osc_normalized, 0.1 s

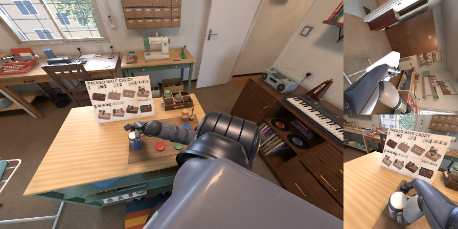R 465 -241 113, 30 39 -87, 79 -61 0, 51, tips 15 12 125, 24 78 125, 6 78 125, -10 40 59, -21 39 54. L 556 337 573, 96 -23 17, -28 -86 42, 96, tips 15 12 123, 21 -106 124, 4 -106 125, -13 -107 122, -28 -104 102. Base. Head -57 47. Camera 95 -66 675, 37 -56 -74, -83 -55 0

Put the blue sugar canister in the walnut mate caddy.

[0.007, -0.109, 0.078, -0.002, 0.001, -0.072, 0.23, 0.000, -0.026, 0.006, 0.000, 0.007, 0.006, 0.000, 0.013, 0.007, 0.000, 0.006, -0.004, -0.003, 0.008, -0.007, 0.000, 0.000, 0.000, 0.000, 0.000, 0.000, -1.00, 0.000, 0.000, 0.000, 0.000, 0.000, 0.000, 0.000, 0.000, 0.000, 0.000, 0.000, 0.000, 0.000, 0.000, 0.000, 0.000, 0.000, 0.000, 0.000, 0.000]
